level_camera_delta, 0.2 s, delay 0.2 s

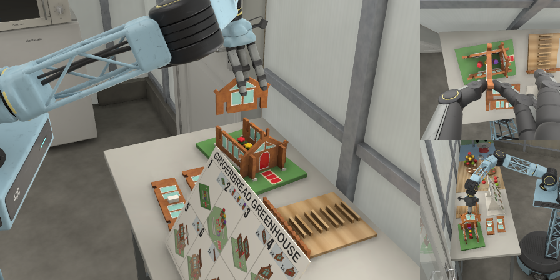R 85 573 1317, 17 99 -3, 27 -7 -96, 4, tips 0 -16 175, 30 100 175, 0 11 177, -30 95 175. Camera 879, -1 52 86, 100 2 0

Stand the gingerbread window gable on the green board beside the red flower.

R480555569501475500496t500518492i500500500m500473486r500500500
